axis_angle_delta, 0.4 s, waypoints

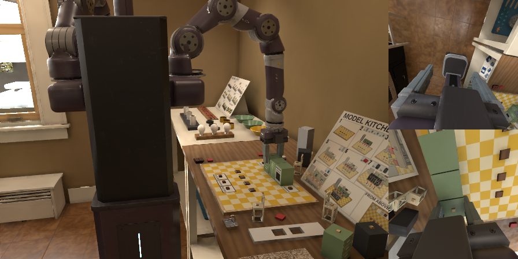R 58 -524 67, 0 -1 -100, -1 100 -1, 47. L 452 98 256, 0 0 -100, 0 -100 0, 94. Base. Camera -904 -56 493, 95 -15 -28, -16 -99 -2

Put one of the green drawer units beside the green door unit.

right position: 0.0 0.0 -0.1; gripper: 6.0
left position: 0.0 0.0 0.0; rotation: -0.63 -0.77 -0.05 0.1
base: 0.0 0.0 0.1
